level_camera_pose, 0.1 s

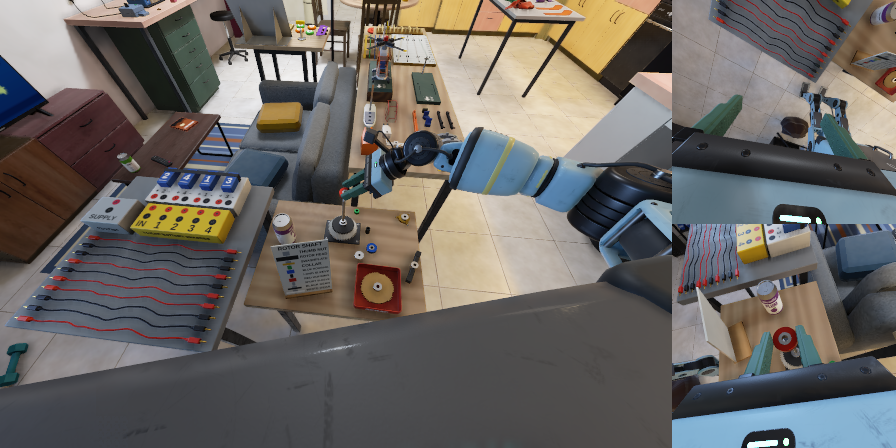R 30 435 414, -74 67 8, 11 1 99, 33. L -458 143 65, 0 100 0, 99 0 16, 110. Base. Head -9 55. Camera 652, 0 82 57, 100 0 0
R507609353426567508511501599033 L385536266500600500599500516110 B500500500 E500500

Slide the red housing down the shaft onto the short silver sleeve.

R506612355427567509513500599019 L386536266
